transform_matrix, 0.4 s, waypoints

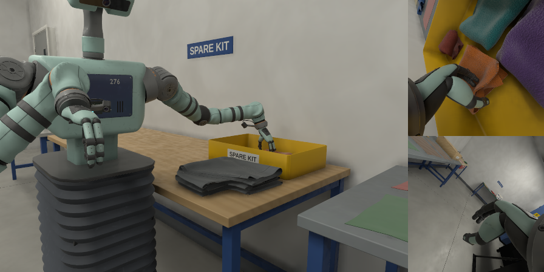R 450 -169 221, 31 -4 -95, 94 -14 31, 37, tips 13 14 104, 17 64 105, 3 64 105. L 91 799 43, -30 20 -93, -95 -6 29, 41, tips 13 -14 105, 17 -69 105, 3 -65 105. Base. Camera 972 -360 349, -75 65 -16, 66 75 0
right matrix: 0.143 0.941 0.307 0.450 0.990 -0.137 -0.041 -0.169 0.003 0.310 -0.951 0.221; gripper: 0.037; thumb: 0.013 0.014 0.104; index: 0.017 0.064 0.105; middle: 0.003 0.064 0.105
left matrix: 0.000 -0.954 -0.299 0.091 -0.979 -0.062 0.196 0.799 -0.206 0.293 -0.934 0.043; gripper: 0.041; thumb: 0.013 -0.014 0.105; index: 0.017 -0.069 0.105; middle: 0.003 -0.065 0.105
base: 0.000 0.000 0.000

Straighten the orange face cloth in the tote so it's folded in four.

right thumb: 0.013 0.015 0.104
left matrix: 0.000 -0.954 -0.300 0.089 -0.979 -0.062 0.196 0.800 -0.205 0.293 -0.934 0.042; gripper: 0.038; index: 0.018 -0.064 0.105; middle: 0.003 -0.066 0.105
